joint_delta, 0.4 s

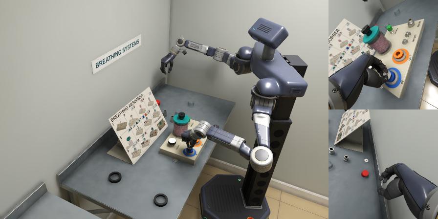R joints 69 82 -71 56 100 -75 -46, 550 -484 1054, 0 1 -100, 87 50 0, 19, tips 15 30 124, 24 65 126, 7 64 125, -10 40 66, -21 39 60. L joints 75 65 -100 108 84 -56 -36, 406 173 921, 1 -2 -100, -42 91 -3, 3, tips 15 -38 124, 24 -56 125, 6 -54 125, -11 -43 56, -22 -42 51. Torso joints 627. Base. Camera 562 1318 1928, 0 -83 -56, -100 -2 3

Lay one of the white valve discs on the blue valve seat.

R500500500500500500500501t500500500i500500500m500500500r500500500l500500500 L500496497496496503497497t500492497i499505498m500504498r500500500l500500500 B500500500
